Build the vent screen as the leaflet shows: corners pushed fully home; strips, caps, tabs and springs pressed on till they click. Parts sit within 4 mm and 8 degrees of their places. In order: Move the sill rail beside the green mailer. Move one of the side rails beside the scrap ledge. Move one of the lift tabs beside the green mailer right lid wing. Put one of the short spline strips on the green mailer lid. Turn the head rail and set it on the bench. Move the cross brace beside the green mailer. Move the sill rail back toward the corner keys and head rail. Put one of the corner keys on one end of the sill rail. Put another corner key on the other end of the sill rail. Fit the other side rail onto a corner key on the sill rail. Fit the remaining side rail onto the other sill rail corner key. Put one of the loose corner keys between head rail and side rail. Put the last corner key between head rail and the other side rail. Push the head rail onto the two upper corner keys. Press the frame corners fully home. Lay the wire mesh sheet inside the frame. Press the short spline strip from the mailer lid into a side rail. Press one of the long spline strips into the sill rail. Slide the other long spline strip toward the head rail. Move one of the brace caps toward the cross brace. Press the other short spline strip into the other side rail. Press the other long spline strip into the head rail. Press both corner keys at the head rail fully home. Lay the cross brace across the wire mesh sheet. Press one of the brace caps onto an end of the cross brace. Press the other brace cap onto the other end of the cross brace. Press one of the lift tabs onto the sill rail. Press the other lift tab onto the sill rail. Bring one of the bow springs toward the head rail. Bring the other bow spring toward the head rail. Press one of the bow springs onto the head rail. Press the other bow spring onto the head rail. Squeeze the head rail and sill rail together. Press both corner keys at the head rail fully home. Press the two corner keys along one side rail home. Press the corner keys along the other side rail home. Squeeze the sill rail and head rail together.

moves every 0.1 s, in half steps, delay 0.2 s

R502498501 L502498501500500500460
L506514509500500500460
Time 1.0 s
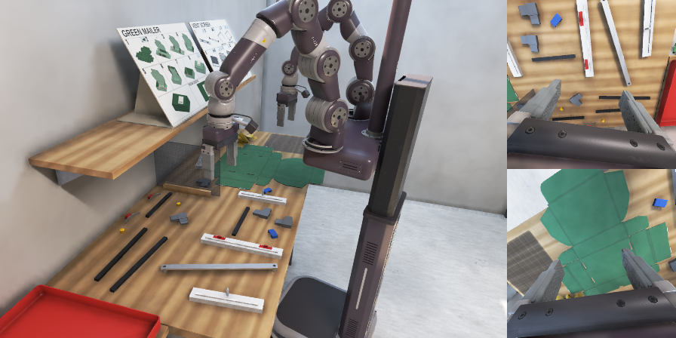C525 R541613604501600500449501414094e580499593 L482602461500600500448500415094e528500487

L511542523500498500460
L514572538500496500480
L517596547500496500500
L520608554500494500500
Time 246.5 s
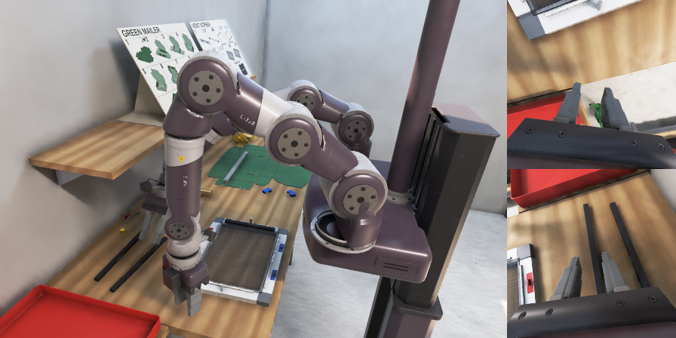C525 R430656448475574438407501537035e499570484 L469652388500600500575500434035e484526389

R502500501
R502500501
hold
hold
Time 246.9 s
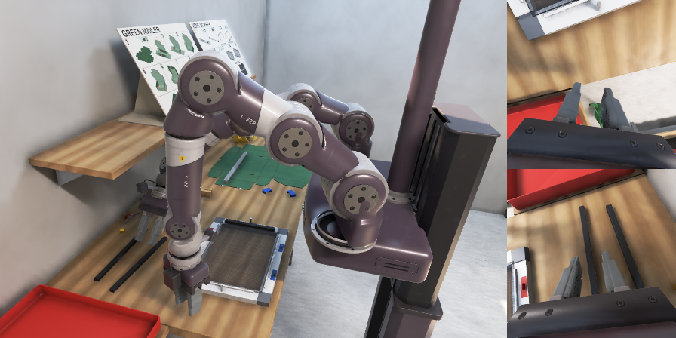C525 R429657448475574438407500538035e498571483 L469651388500600500575500434035e484526389

hold
R503498502
R504498505
hold
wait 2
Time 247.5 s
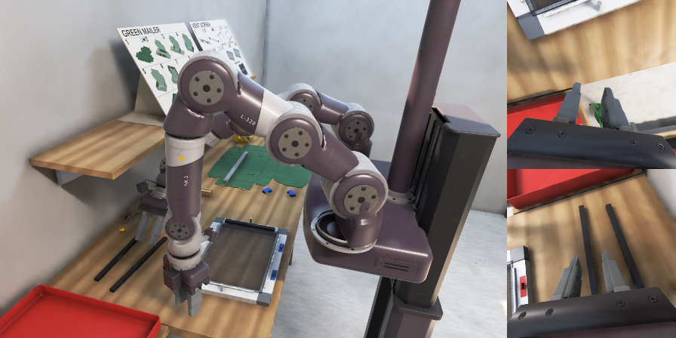C525 R429657448475574438407500538035e498571484 L469652388500600500575500434035e484526389

R508514503500498500500
R512532507
R514540508
R511534508
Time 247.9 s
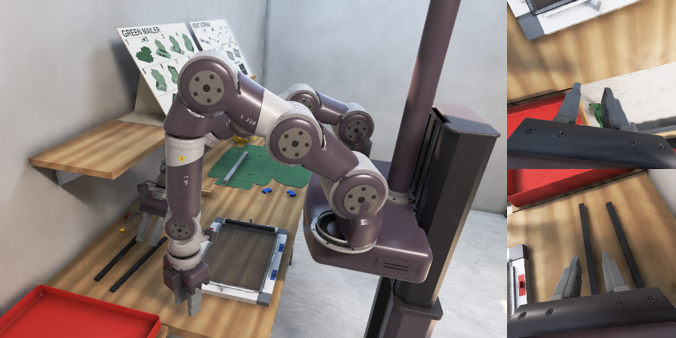C525 R430660449475574438407500537035e498573484 L469652388500600500575500434035e484526389

R506524505
R504514501
hold
hold
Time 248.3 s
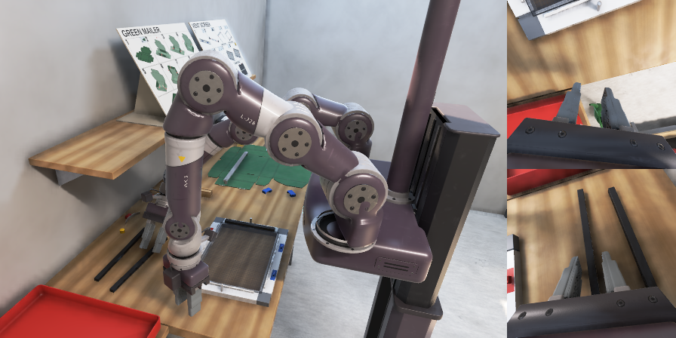C525 R431666450475574438407500537035e498578485 L469651389500600500575500434035e484526389

R503498502500498500500
hold
hold
hold
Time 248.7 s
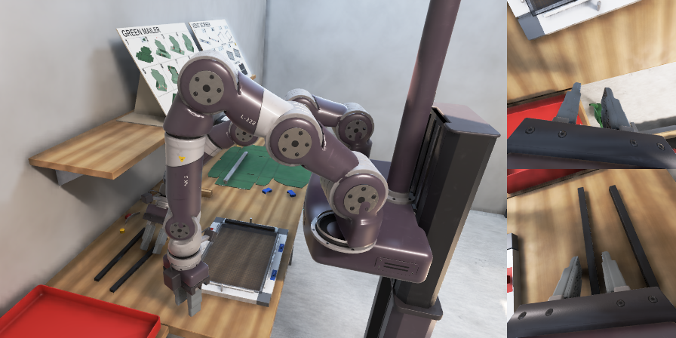C525 R431666450476574438407500536035e498579485 L469652388500600500575500434035e484526389

R503502500
R503508500
R503498500
hold
hold
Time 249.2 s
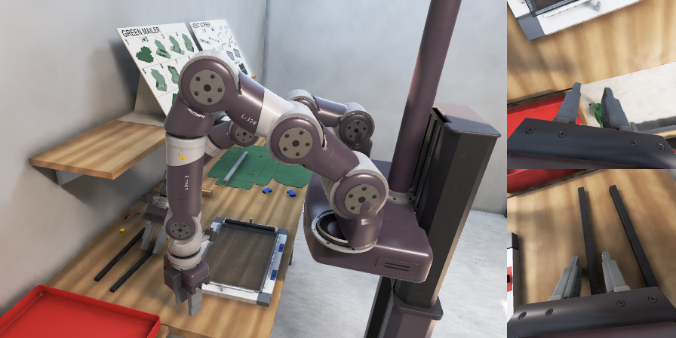C525 R431666450476574437407500536035e498579485 L469651389499600500575500434035e484526389

hold
hold
hold
hold
R503496500502502501465
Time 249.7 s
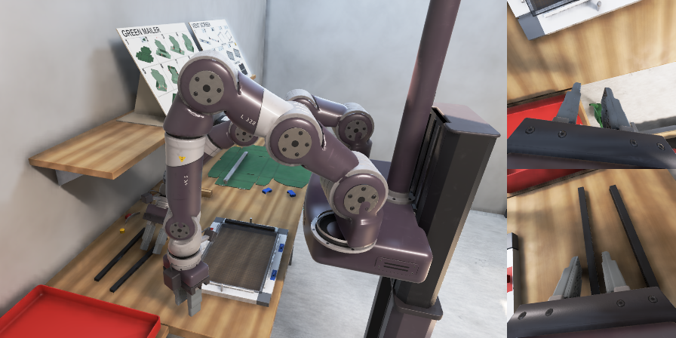C525 R431666450476574437407500536035e498579485 L469651389500600500575500434035e484526389

hold
hold
R503498502
hold
hold
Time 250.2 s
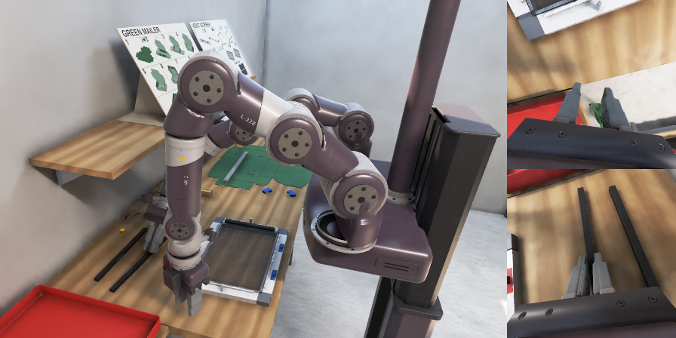C525 R431666450475575438407500537012e499578484 L469652388500600500575500434035e484526389

hold
hold
Re506512502
hold
R503484502
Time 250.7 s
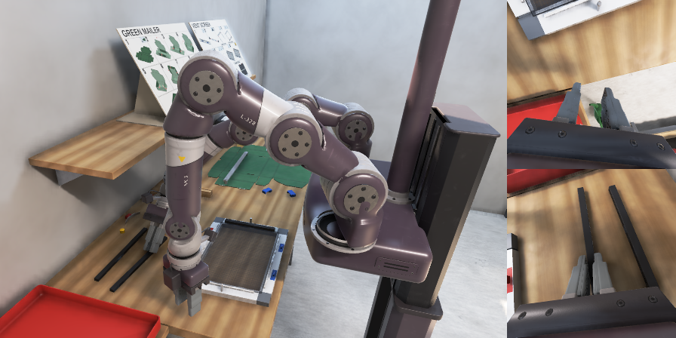C525 R431666450475575438407500537012e499578484 L469652388500600500575500434035e484526389

R503454502
R512436521
R532440561
R556454586
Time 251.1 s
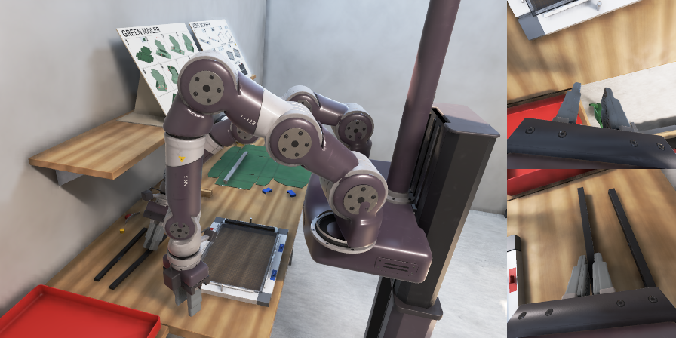C525 R432659451475575439407499537012e500571485 L469652388500600500575500434035e484526389

R575460583
R595464560504498495500
R615470530508496489500e552426511
R627472514514492481500
